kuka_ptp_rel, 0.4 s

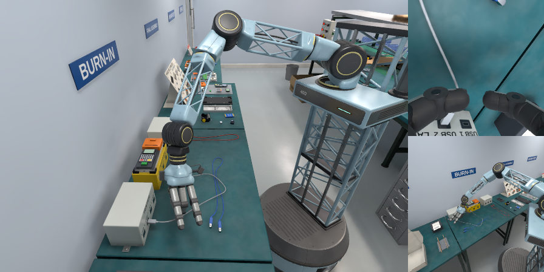R joints 32 74 49 88 -52 29 -59, 854 89 88, 21 36 -91, -2 93 36, 15, tips 0 -20 158, 30 125 157, 0 18 160, -30 125 157. Torso joints 658. Base. Camera 990 620 756, -35 -76 -55, -90 43 -2

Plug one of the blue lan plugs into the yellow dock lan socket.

PTP_REL {A1 1.52, A2 0.34, A3 2.60, A4 2.57, A5 -3.38, A6 4.99, A7 -11.36}
GRIP(14.9)
